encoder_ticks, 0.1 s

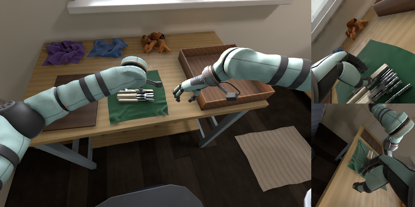R joints 66 82 -59 119 118 -53 -17, 462 -194 72, 1 3 -100, 26 96 3, 30, tips 12 18 105, 17 60 105, 4 61 105. L joints 79 22 -62 85 61 -96 97, 587 -47 24, 0 0 -100, -99 14 0, 20, tips 13 -23 104, 17 -55 105, 4 -55 105. Torso joints 152. Base. Camera 202 -17 488, 52 -14 -84, -18 -98 5
2796,2983,1381,3402,3386,1448,1852,30,12,18,105,17,60,105,4,61,105,2946,2298,1342,3018,2740,961,3149,20,13,-23,104,17,-55,105,4,-55,105,152,0,0,2048

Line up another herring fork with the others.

2796,2983,1381,3402,3386,1448,1852,30,12,18,105,17,60,105,4,60,105,2943,2296,1341,3015,2734,966,3147,20,13,-23,104,17,-55,105,4,-56,105,152,0,0,2048
